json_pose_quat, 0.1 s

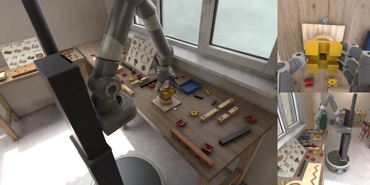R 482 20 98, 2 -1 -100, 99 -14 2, 72, tips 0 -50 176, 30 45 178, 0 45 178, -30 45 178. Base. Camera -184 -590 754, 47 66 -58, 76 -64 -11
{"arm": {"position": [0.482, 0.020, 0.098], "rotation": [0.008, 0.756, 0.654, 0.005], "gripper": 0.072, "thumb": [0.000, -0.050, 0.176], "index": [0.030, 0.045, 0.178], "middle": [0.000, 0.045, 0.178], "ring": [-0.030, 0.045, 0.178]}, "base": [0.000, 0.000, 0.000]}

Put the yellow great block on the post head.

{"arm": {"position": [0.482, 0.020, 0.092], "gripper": 0.057, "thumb": [0.000, -0.026, 0.171], "index": [0.030, 0.030, 0.176], "middle": [0.000, 0.030, 0.176], "ring": [-0.030, 0.030, 0.176]}}
